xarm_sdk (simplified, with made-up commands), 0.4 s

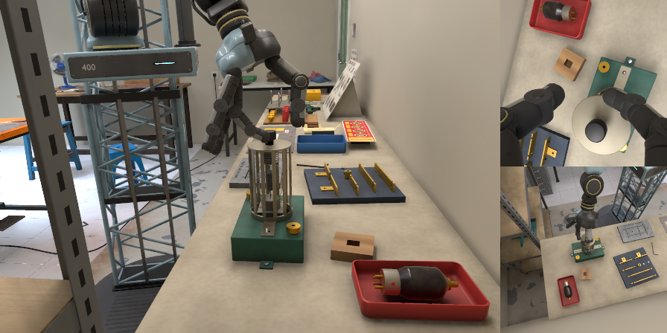R 636 379 243, 36 33 -88, 3 -94 -34, 42, tips 0 -33 176, 30 125 157, 0 32 178, -30 121 161. Base. Camera 1281 264 380, -95 9 -31, 11 99 -5
arm.set_servo_cartesian([636.0, 379.2, 243.0, -158.8, -20.1, -5.7])
arm.set_gripper_position(234)
arm.move_thumb(0.0, -33.4, 176.0)
arm.move_index(30.3, 125.1, 156.5)
arm.move_middle(0.0, 31.9, 178.3)
arm.move_ring(-30.3, 120.6, 160.8)
base.move(0.0, 0.0, 0.0)

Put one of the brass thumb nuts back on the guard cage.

arm.set_servo_cartesian([666.8, 386.9, 231.6, -158.8, -4.5, 1.8])
arm.move_thumb(0.0, -34.0, 176.0)
arm.move_index(30.3, 124.7, 156.9)
arm.move_middle(0.0, 31.8, 178.4)
arm.move_ring(-30.3, 124.3, 157.9)
